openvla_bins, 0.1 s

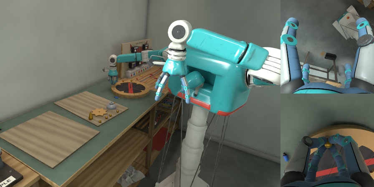R -241 -92 1640, -7 91 41, 89 -14 44, 9, tips 0 -10 122, 12 0 122, 0 12 122, -10 0 122. L 114 -2 674, -6 91 40, -65 -34 68, 126, tips 0 73 123, 73 0 123, 0 -73 123, -73 0 123. Base. Camera 1504, 7 -91 -40

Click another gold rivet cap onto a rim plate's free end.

128 131 129 128 128 129 0 128 128 128 127 128 127 128 128 128 128 128 128 128 128 128 128 128 128 255 128 128 128 128 128 128 128 128 128 128 128 128 128 128 128
